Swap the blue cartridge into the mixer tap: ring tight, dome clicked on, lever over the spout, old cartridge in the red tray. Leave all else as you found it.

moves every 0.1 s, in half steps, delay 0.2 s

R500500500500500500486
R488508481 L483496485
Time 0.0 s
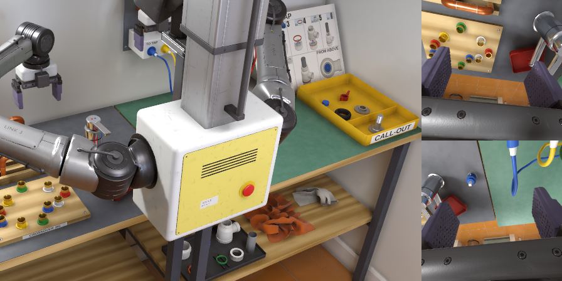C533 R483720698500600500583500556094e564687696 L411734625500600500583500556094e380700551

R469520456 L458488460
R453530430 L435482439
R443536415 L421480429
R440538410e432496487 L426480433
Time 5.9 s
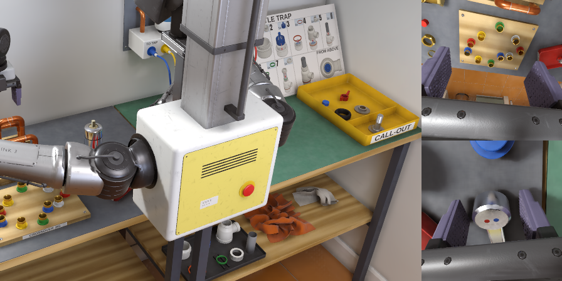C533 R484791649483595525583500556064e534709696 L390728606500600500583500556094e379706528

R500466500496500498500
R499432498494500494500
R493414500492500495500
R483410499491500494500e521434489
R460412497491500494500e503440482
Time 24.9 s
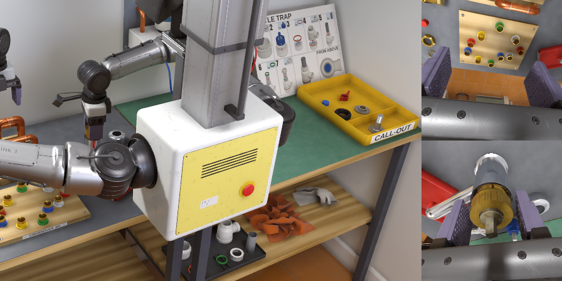C533 R445768647500600500487499599056e515708686 L390728606500600500583500556094e379706528

R500500500500616500500
R500498500500616500500
R500500500500616500500e498480494
R500500500500616500500
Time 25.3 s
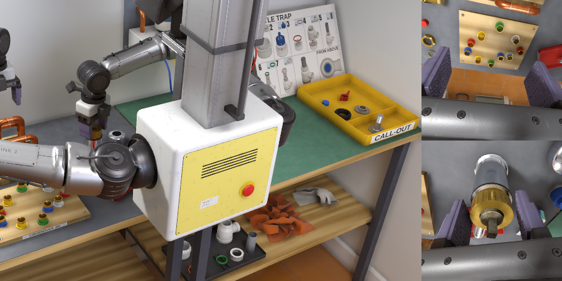C533 R445768646500600500569500573056e515705685 L390728606500600500583500556094e379706528

R500500500498616501500
R500500500500616500500e500478493
R500500500500614500500
R500498500500608500478
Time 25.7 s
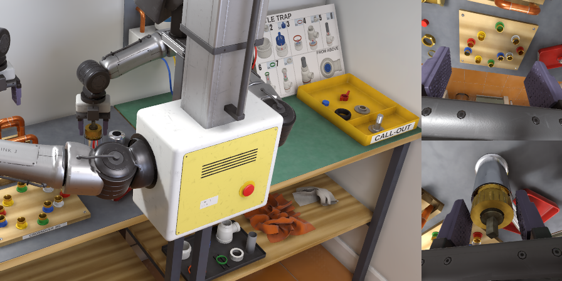C533 R445769647500600500600500493056e515700683 L390728606500600500583500556094e379706528

R500500500500568500500
hold
hold
hold
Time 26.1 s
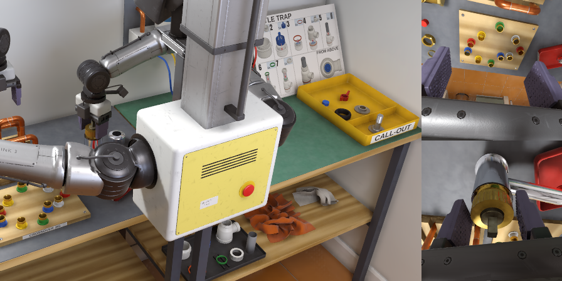C533 R445769647500600500576499435049e514698682 L390728606500600500583500556094e379706528

hold
hold
hold
R500500500500452500500e501502502
R500498500500402500500
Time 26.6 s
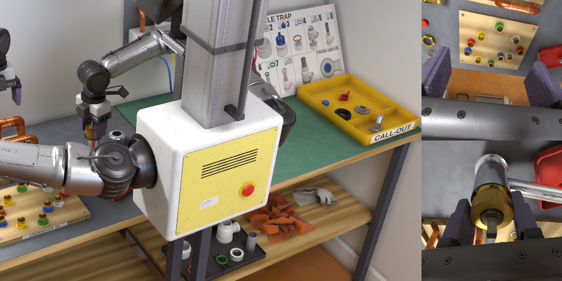C533 R445769646501600500577499436047e514698682 L390728606500600500583500556094e379706528

R500498500500386500500
R500498500500384500500e503520508
R500498500500384500500
R500498500500384500500e502516506
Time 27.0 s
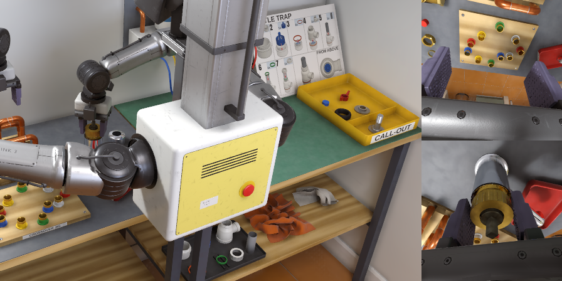C533 R445768646501600500599499510047e515702684 L390728606500600500583500556094e379706528

R500498500500384500500
R500500500500384500500e503512505
R500500500500384500500
R500498500500384500500
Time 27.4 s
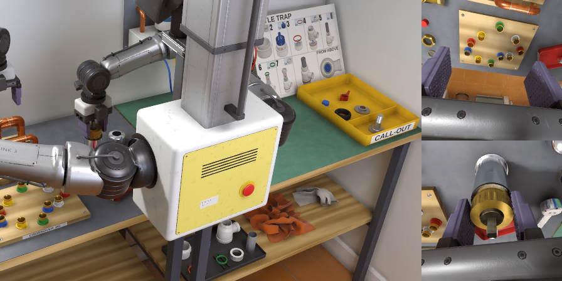C533 R445768646500600501555499583047e515705685 L390728606500600500583500556094e379706528

R500500500500384500500e499514503
R500500500500384500500
R500500500500384500500
R500500500500384500500e502512503
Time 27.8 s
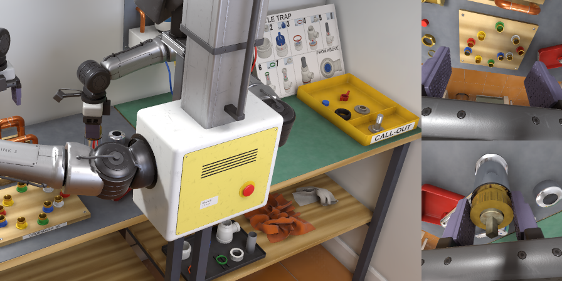C533 R445768646500600500470499596047e516709686 L390728606500600500583500556094e379706528

R500500500500384500500
R500500500500384500500
R500500500500384500500e501506502
R500500500500384500500
